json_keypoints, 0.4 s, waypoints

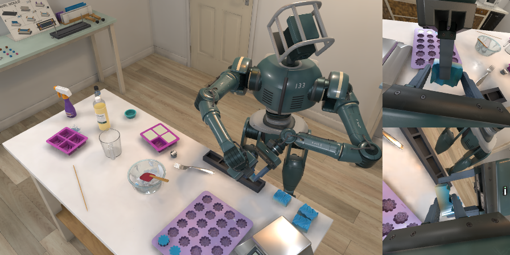R 484 -61 1070, -51 21 -83, -65 54 53, 28. L 474 -59 1064, 64 -55 -54, -65 -76 1, 72. Base. Camera 1369 39 2053, -71 -27 -65, -34 94 -2
{"right": {"points": [545.6, -86.3, 1169.8, 499.6, -74.2, 1057.1, 468.7, -48.4, 1082.5]}, "left": {"points": [397.0, 7.1, 1128.2, 443.7, -94.3, 1064.5, 503.4, -24.4, 1063.4]}, "base": [0.0, 0.0, 0.000]}

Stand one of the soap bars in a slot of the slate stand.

{"right": {"points": [551.0, -95.1, 1169.4, 504.1, -82.7, 1057.4, 475.5, -59.1, 1080.6]}, "left": {"points": [388.8, 14.6, 1135.1, 431.9, -90.1, 1070.5, 497.7, -12.2, 1068.7]}, "base": [0.0, -0.1, 0.000]}
